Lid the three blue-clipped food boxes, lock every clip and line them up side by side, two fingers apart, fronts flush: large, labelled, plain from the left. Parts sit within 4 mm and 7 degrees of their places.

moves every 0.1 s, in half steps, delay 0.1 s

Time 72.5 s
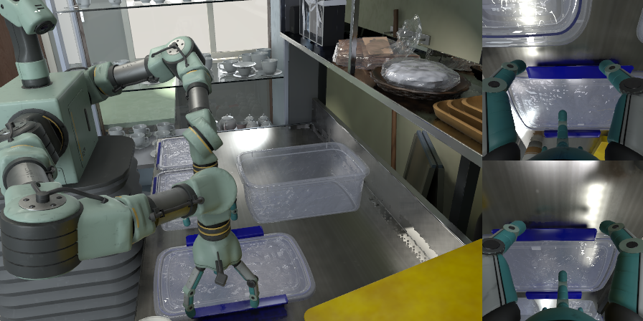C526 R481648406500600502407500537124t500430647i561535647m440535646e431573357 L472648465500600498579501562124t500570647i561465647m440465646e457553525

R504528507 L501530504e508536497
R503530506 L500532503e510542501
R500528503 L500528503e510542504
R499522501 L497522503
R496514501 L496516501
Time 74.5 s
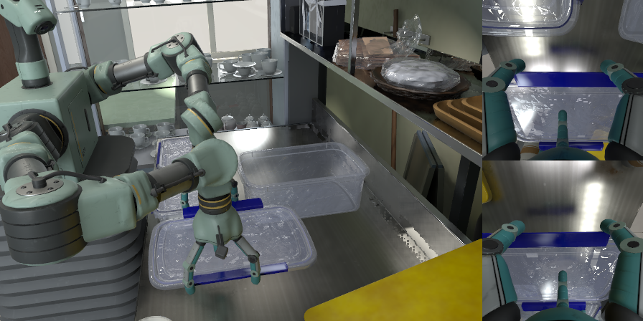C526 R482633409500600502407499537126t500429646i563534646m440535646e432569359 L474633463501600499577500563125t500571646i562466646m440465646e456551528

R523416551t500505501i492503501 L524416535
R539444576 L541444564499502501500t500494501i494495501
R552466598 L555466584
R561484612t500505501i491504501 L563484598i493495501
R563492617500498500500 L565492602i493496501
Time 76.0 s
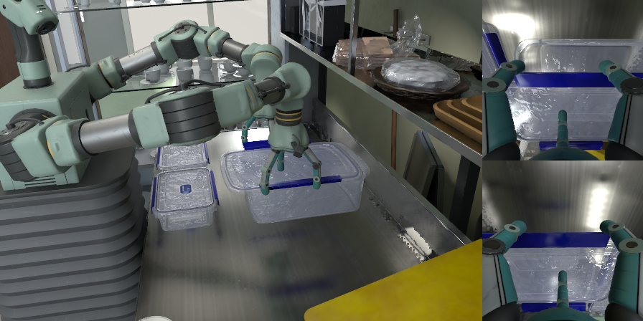C526 R524618473499600501407498537124t500430647i561535647m440535646e474557423 L516619528500600499578501563124t500570647i561464646m440465646e455548564

R544494592t500504500i489502501 L547494572
R532494572 L532494552500500497500i491498501
R515494544 L516496524t500496501
R501494524
hold
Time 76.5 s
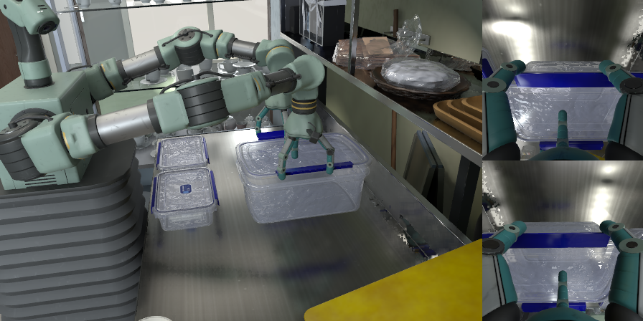C526 R532618486499600501407499536124t500431646i561535647m440535646e475560443 L524618541501600499577500563124t500570647i561465647m440465646e456552564

Rt500503501i489502501
Ri488502501
L496496490
R492496508
R493504504t500503500 L497502486500502503500
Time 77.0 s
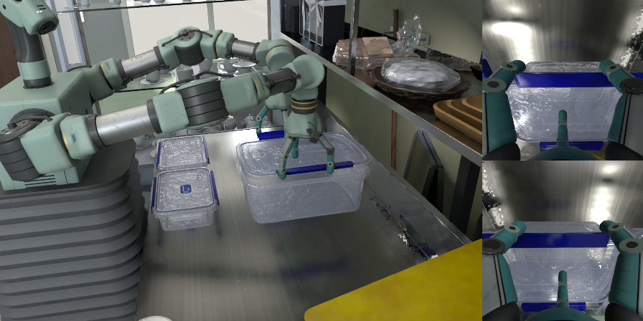C526 R532618486499600501407499536124t500430647i561535647m440535646e475560443 L524618541501600499577500563124t500570647i561465647m440465646e456552564

R493510501504500501500 L499506482
R494518500506500503500 L500510480503502503500t500496500
R494518500507502504500 L500512480503502503500
R494516503 L497512483
R492512506 L494512486
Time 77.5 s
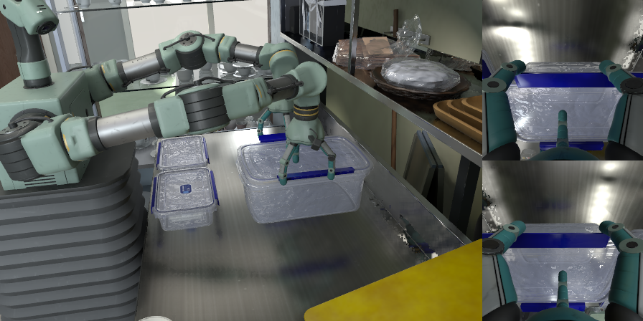C526 R533622484498600503407497537124t500430646i560535647m440535646e475562442 L525621539499600501578500563124t500570647i561465647m440465646e457554560

R486506508t500503501 L486506489
R477500508500500500500 L479502490
R477496514 L477496494i492498501
R480494520i489503501 L482496499
R486496520 L489498500
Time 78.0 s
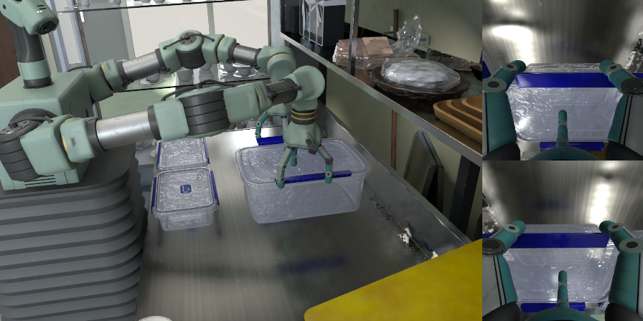C526 R531624485498600503407497537124t500430647i561535647m440535646e476563439 L523623539499600501578500562124t500570646i560465647m440465646e457554562

R490498518500500500500 L493502499497500500500
L496504496496500499500
R496498513499500499500 L499504493
R494498511499500499500 L497506492496500496500
R493500510497500497500 L496506490
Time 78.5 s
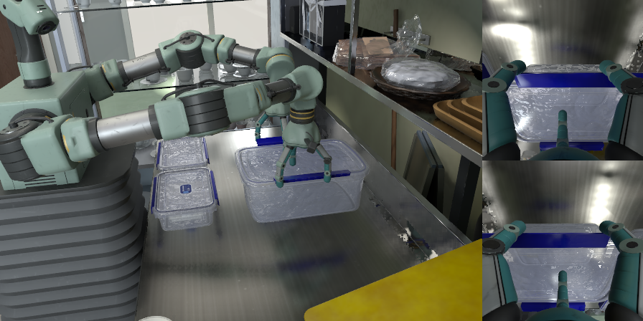C526 R531624486499600502407498537124t500430647i561535647m440535646e476563441 L523624541499600500578501563124t500570646i560465647m440465646e456555565

R492500508 L494504489
R492500506 L494500492
R493498496 L492500500500500500500
R493500487500500500500 L489500508501500501500t500496501
R494500486 L489500511
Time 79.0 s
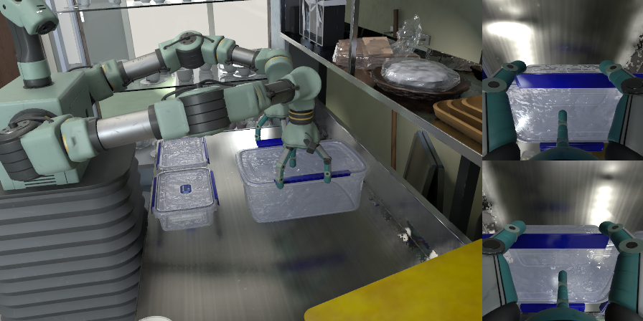C526 R531625486500600501407499536122t500431647i558536647m440535646e476563441 L523625541501600499578500562122t500569647i559465647m440465646e456555567

R496502490t500500499i493501501 L492502508t500499500i496498500
R497502497t500498499i496502500 Lt500503500
R497504500i498502500 L496504501i500499499
Rt500498500i500502500 Li502499499
Ri502499500 Li503499500
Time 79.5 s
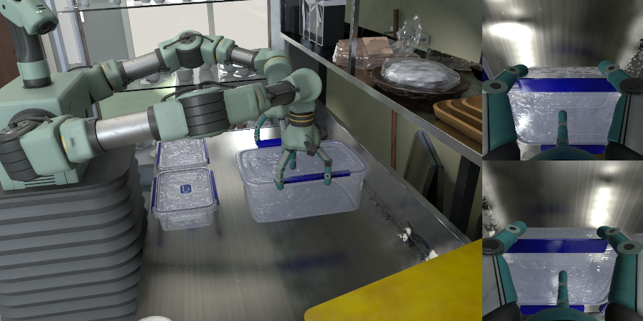C526 R531626484500600501407500536120t500431646i553538647m440536646e476563439 L522626543500600500578500563121t500569647i554463647m439465646e456555568

Ri504499500m499499501 Li505501500
Ri503501500 Li505502500m500500501
Ri505499500
R496500499497500500500i504498499 L497500500
R497490500i504497499m498500500 L497490500
R499478499m498500500 L500480500
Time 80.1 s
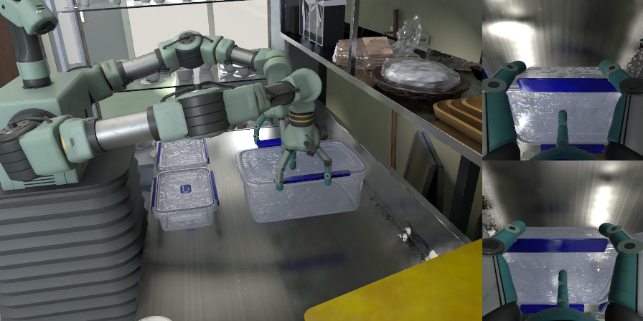C526 R531626484499600501407499536123t500430646i559536647m440535647e476563439 L522626543500600499578500563124t500570647i560465647m439465647e456555568

R500466500 L500466500
R497462500 L497462497
R493470507m500500499 L496468490
R491480514 L496480482
R491494523m501500500 L499492476
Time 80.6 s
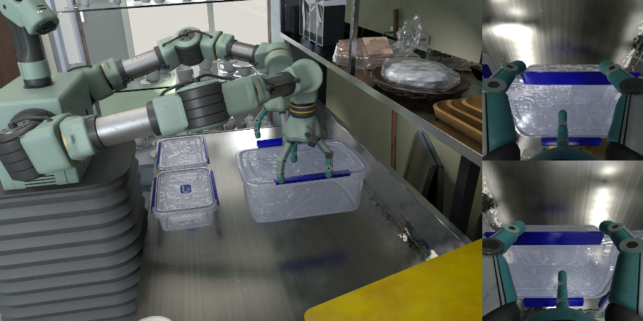C526 R531620485500600500407500536124t500430646i561535646m439535647e475560441 L522620542500600500578500563124t500570647i560465647m439465647e455552566

R493502524 L500502475
R493510516504500501500 L500512483496500499500
R494516506508500500500 L497516492493500499500
R496518496510500501500 L494518503490500499500
R494520492511500500500 L493520507489500497500
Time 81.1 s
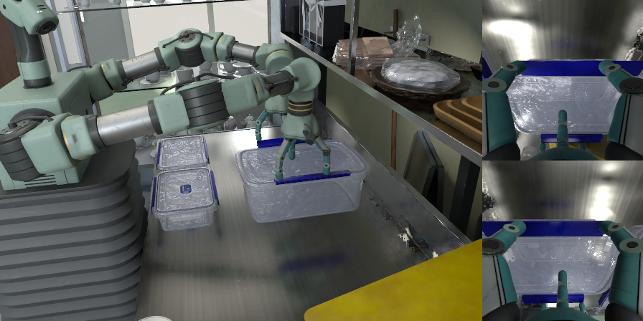C526 R531622489499600503407498536124t500430646i561535646m440535647e475562442 L523622538500600497578501563124t500570647i560465647m439465647e456554565

R496522490513500501500 L494522508489500497500
R497526492514500503500 L494524508486500497500
R497526494524500504500 L496526504476500496500
R497524494533500504500 L497526503466500494500
R494516503528500506500 L497518497472500494500t500500499
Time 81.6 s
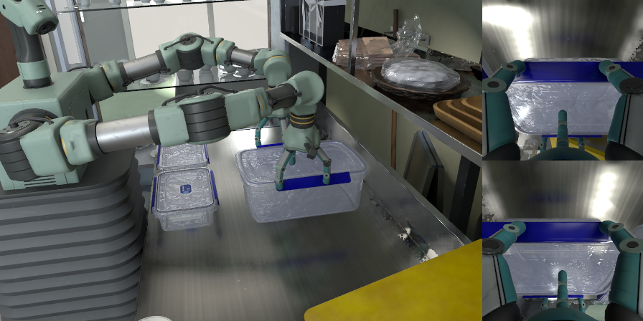C526 R530627488497599516407492536124t500430646i561535646m440535647e476568433 L523627539503599484578508562124t500570647i560465647m439465647e455560575

R494508511517500503500 L499506487483500497500
R491502520508500500500 L499500479493500499500
R491502523507500501500 L500502475494500500500i499500500
R491500523i498502501 L500500475
R493498518t500503501i497502501 L499500482t500498501i497499501
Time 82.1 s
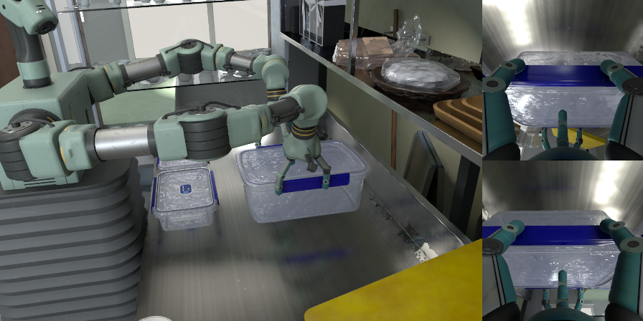C526 R530629490496596527408486536127t500427646i564533646m440535647e477571431 L523630537504596473578514561127t500572646i563466646m439465647e455563577

Rt500504501i495503501 L497498483i495498501
Rt500505502 Lt500495502
R493500510t500506502 L496498490496504499500t500494502i494497501
R493500507t500507502i493504501 L496498493t500495502i493497501
Rt500505501m501500500 L496500493t500492502i489500502m505503501
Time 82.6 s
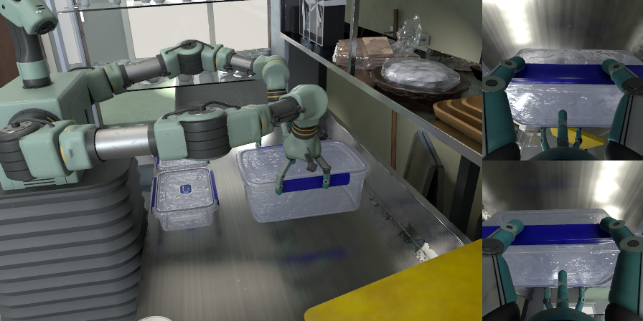C526 R531629490496596527408486536127t500427646i564533646m440535647e477571431 L523629537505596473577514562128t500573646i564468646m439465647e454563577

R492500508503496500500t500507501i490499502m506497501 Lt500489502i485504503m511506502
Rt500510501i486495502m511494501 Lt500486502i481507503m515509502
Ri485495502m511494501 Li482507502m511506501
Ri488496502m505497501 Lt500489501i486504502m504502500
Rt500506501i492499501m498501500 L494498489t500493501i492501501m498499500
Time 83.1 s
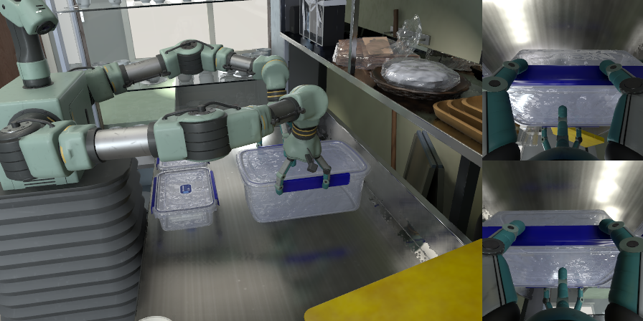C526 R531629490496596527408486536118t500429646i562532646m448530648e477571430 L524629537505596473578513561115t500570647i560469647m449471649e454563578

R491494511t500505501i494500501m495503500 L494494489t500495500i495499500m496498499
R490488516t500504501i495500501m494503499 L492488492t500496500i496498500m494497499
R484482530t500504501i495501501m495503499 L487482507t500497501i497498501m495497499
R477476548t500504501i496501501m496502499 L482476527t500497501i497497501m495497499
R466474576t500504501i496502501 L472476557i498497500
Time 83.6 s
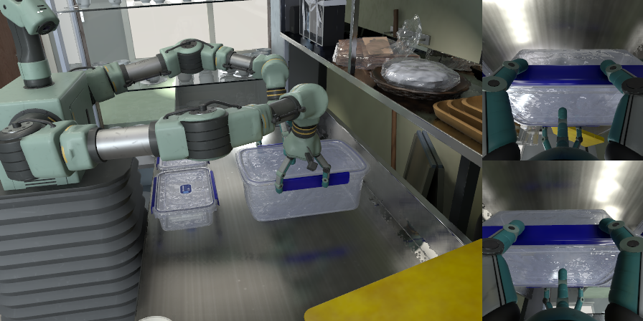C526 R530628492496596528408486536123t500428646i563532646m444533647e476571431 L523628539505596472578514561120t500572646i561470647m445468648e454562579

R459478600t500504501m498501500 L465480581
R452486619 L459488600m498499500
R452494624 L457492605500504500500t500497500i498496500
R456502612t500504501m499500500 L462500592
R463510590 L469506573
